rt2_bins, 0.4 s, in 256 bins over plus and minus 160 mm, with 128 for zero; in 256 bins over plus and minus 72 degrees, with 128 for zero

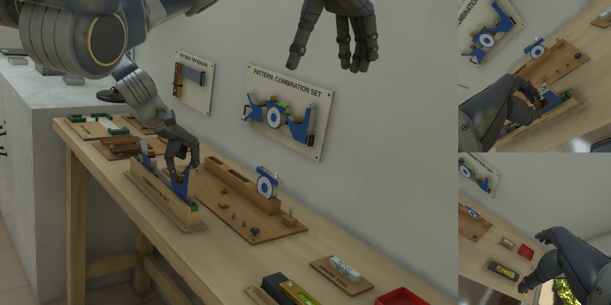R 410 -320 442, 0 0 -100, 100 0 0, 96, tips 15 -12 123, 21 106 124, 4 106 125, -13 107 122, -28 104 102. L 411 62 100, 0 -1 -100, -100 0 0, 15, tips 15 -32 124, 24 -63 126, 6 -62 125, -10 -42 56, -22 -42 51. Base. Camera -96 -798 534, 56 75 -34, 82 -56 12

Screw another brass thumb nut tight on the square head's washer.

0 128 127 128 128 128 128 0 128 128 128 128 128 128 128 128 128 128 128 128 128 128 128 128 127 128 129 128 207 216 128 128 128 128 128 128 128 128 128 128 128 128 128 128 128 128 128 128
